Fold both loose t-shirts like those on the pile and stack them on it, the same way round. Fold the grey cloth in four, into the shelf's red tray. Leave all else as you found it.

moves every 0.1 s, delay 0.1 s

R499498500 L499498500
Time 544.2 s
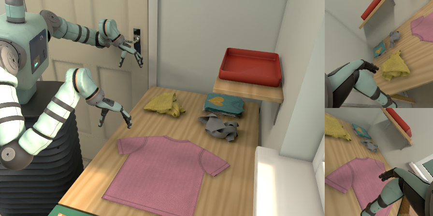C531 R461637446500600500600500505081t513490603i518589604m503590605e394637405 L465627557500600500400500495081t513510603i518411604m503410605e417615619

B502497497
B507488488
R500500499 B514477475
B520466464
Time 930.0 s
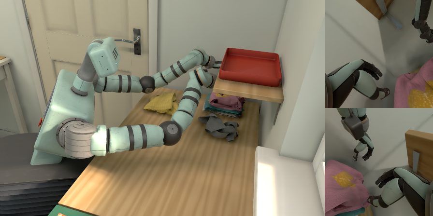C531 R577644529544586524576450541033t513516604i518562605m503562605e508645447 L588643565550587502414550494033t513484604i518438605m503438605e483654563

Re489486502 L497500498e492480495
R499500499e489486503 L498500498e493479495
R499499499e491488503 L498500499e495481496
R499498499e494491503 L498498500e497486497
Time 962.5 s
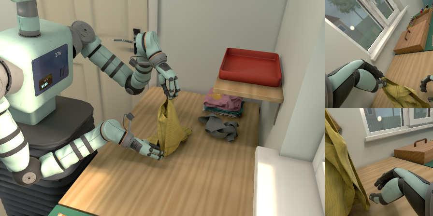C531 R502665446573553543550500414020t513523605i518555605m504556605e396658409 L509613457514598485433521571000t516465604i520453605m504454605e472634520

hold
R502499503500501500500
R506500506500503500500
R507500507500503500500
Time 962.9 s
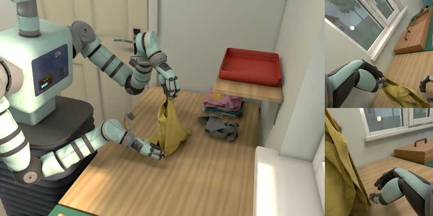C531 R503665446574553542549500413020t513523605i518555605m504556605e396658410 L509613456514598485433521571000t516465604i520453605m504454605e472634520

R507500507500503500500
R507500506500503499500
R507500504e510497503
R507499503500501500500e512496500
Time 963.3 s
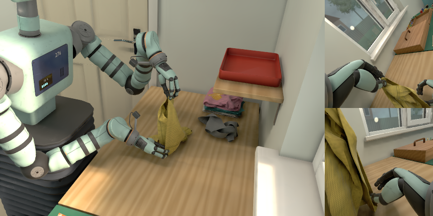C531 R506666449576553539545500411020t513523605i518555605m504555605e399657416 L509613457514598485433521571000t516465604i520453605m504454605e472634520

R506499503500502500500e512496500
R506499503500502500500e512496500
R506500503e511496499
R503499502e508497499
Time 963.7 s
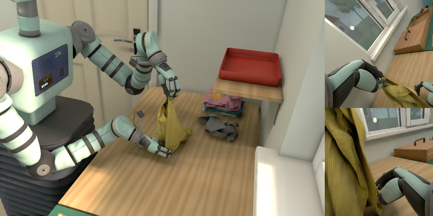C531 R510666451577553537543500410020t513523605i518555605m504555605e404656416 L509613457514598485433521571000t516465604i520453605m504454605e472634520

hold
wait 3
Rt500501500m500499500
R499499501t500506498i500497499m500498499
Rt500502500i500498500m500497500
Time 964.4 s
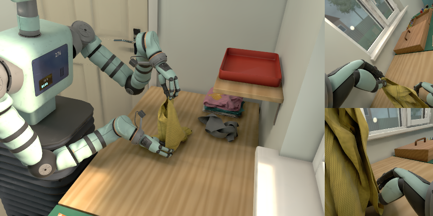C531 R510667451576553537543500410019t513523605i518555605m504555605e406655415 L509613457514598485433521571000t516465604i520453605m504454605e472634520

R499498501t500504500i500496500m500495500
R499498502
Rt500504500i500496500m500495500
R498498501t500504500i500496500m500495500
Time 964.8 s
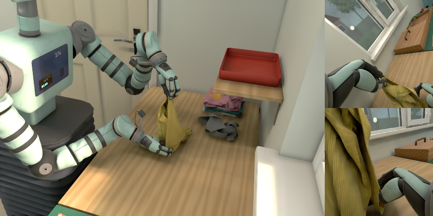C531 R510667452576553537543500410011t513528604i518551605m504550605e406655416 L509613457514598485433521571000t516465604i520453605m504454605e472634520

R498498501t500504500i500496500m500495500e504499497
Rt500504500i500496500m500495500e505499496
Rt500504500i500495500m500495500
Rt500504500i500495500m500495500
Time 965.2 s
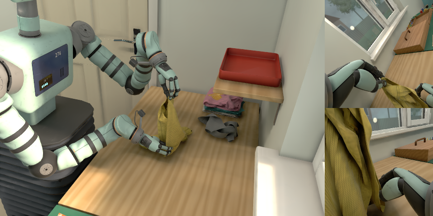C531 R510667452577553537543500410001t513532604i518547605m504545606e406655415 L509613457514598485433521571000t516465604i520453605m504454605e472634520

Rt500504500i500495500m500494500
Rt500506500i500494499
Rt500507499i500493498
Rt500509497i499494498m500496498
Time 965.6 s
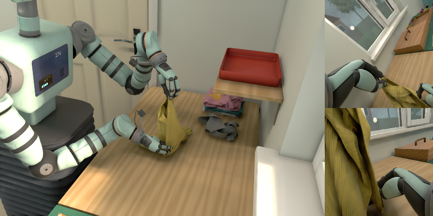C531 R510667452576553537543500410000t513532606i518544606m503541607e406655415 L509613457514598485433521571000t516465604i520453605m504454605e472634520

Rt501518493i498489495m501492496
Rt503526488i498484492m501490494
R496497499499499501500t503528487i498482492m501490494 L500499499500501500500
R488494496498496504500 L504500496500503500500
R482491493497492506500 L506501494500504500500
R480490492496491506500 L507501493500504500500
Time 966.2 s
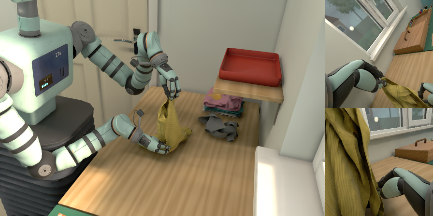C531 R508666451574556538546500411000t512534605i518541605m504539606e405655414 L511613456514598485434521572000t516465604i520453605m504454605e472633519

R480490492496491506500e491501482 L507502494500505499500
R480489493496491506500e493500481 L507502494500505499500
R481489494495490506500t504526488e496499481 L508502493500504500500
R485487494494490506500e502496480 L508504492499504500500
